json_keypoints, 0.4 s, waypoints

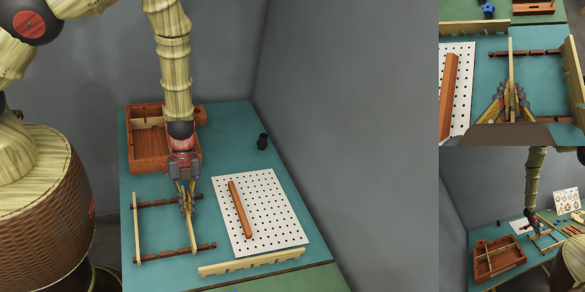R 476 7 911, 5 -41 -91, -99 -11 0, 8. Base. Camera 432 -581 1743, 15 72 -68, 99 -14 8
{"arm": {"points": [470.5, 56.1, 1020.5, 490.4, 8.3, 911.3, 462.2, 5.1, 911.3]}, "base": [0.0, 0.0, 0.000]}

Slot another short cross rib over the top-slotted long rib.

{"arm": {"points": [465.9, 67.8, 1094.7, 482.6, 19.9, 985.5, 462.8, 17.2, 985.5]}, "base": [0.0, 0.1, 0.000]}
